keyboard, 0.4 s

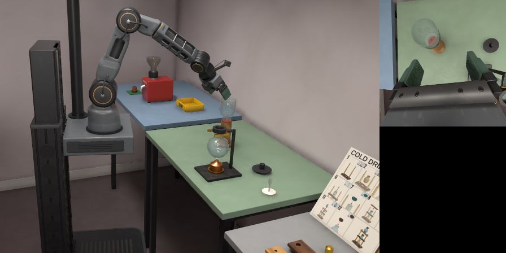R 159 507 1804, 51 78 35, 57 -1 -82, 94. Base. Camera 1578, 2 35 94, 100 -5 0

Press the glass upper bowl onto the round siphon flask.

> d24 f23 w61 q5
